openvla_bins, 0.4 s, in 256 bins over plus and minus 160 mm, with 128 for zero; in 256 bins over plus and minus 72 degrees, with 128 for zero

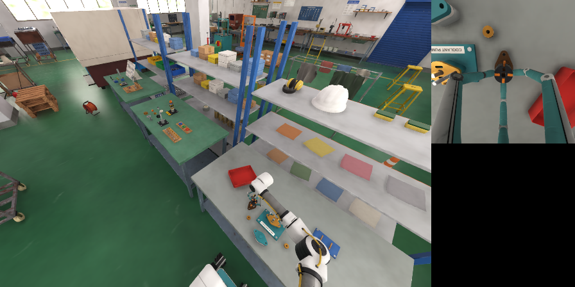R 296 426 1073, 0 70 71, -20 -70 69, 35, tips 0 -27 199, 26 16 200, -12 8 196. Base. Camera 1986, 0 -70 -71

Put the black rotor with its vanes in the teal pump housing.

162 121 71 128 127 127 30 128 128 128 128 127 127 127 128 128 128 128 128
